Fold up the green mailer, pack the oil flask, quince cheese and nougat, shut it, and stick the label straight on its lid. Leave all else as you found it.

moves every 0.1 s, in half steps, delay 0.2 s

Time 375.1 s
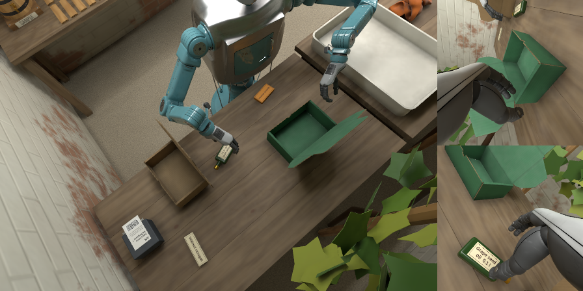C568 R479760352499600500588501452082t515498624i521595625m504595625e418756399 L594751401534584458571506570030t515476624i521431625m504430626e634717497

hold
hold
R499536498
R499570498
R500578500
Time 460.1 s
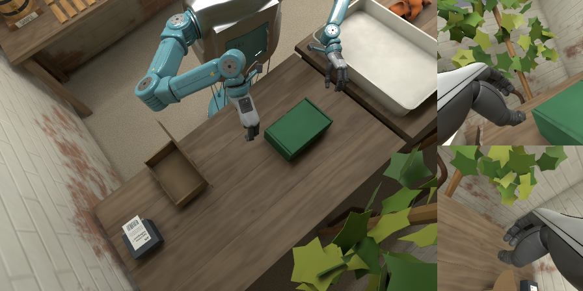C568 R502691336493599488534491406021t515529624i521564625m504565625e430674365 L593744406487569429463563568045t516483624i521424625m504423625e615715524

R433458438490512508500
R437460441490510508500
R459476463494506506500
hold
R500500500498500501500
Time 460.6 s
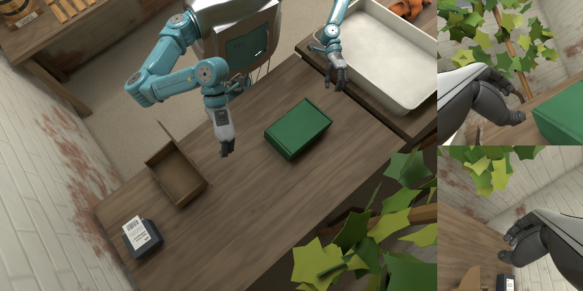C568 R484680319484597481526485405021t515529624i521564625m504565625e423671367 L593744406487569429463563568045t516483624i521424625m504423625e615715524

hold
hold
B500494499
B501484498
B502472498
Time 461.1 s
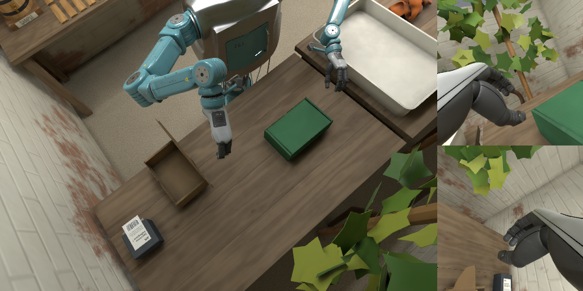C568 R483679319484597480526484405021t515529624i521564625m504565625e422671368 L593744406487569429463563568045t516483624i521424625m504423625e615715524

B502461497
B503452495
B503445494
B503440494
B504437494
